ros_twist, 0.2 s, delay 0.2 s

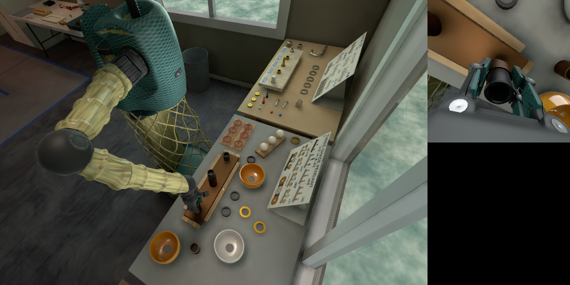R 481 -476 92, 1 0 -100, 20 -98 0, 43. Base. Camera 828 -752 1144, -33 51 -80, 90 43 -10

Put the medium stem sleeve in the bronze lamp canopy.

twist: {linear: {x: 0.000, y: 0.000, z: 0.000}, angular: {x: 0.00, y: 0.00, z: 0.00}}
gripper: {position: 0.063}
cmd_vel: {linear: {x: 0.000, y: 0.000}, angular: {z: 0.00}}
